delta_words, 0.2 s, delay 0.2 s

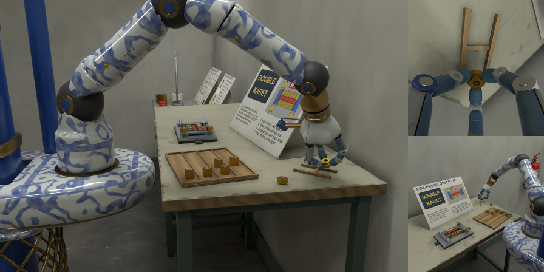R 301 312 892, 30 87 39, 78 -46 42, 19, tips 0 -17 146, 14 9 146, -16 9 146. Base. Camera 359, 0 26 96, 100 2 0

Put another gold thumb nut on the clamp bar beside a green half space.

R left 11 up 1 near 1 tipaway 12 cw 12 tipleft 1 close 15t500510495i488493494m513493493 B500500500
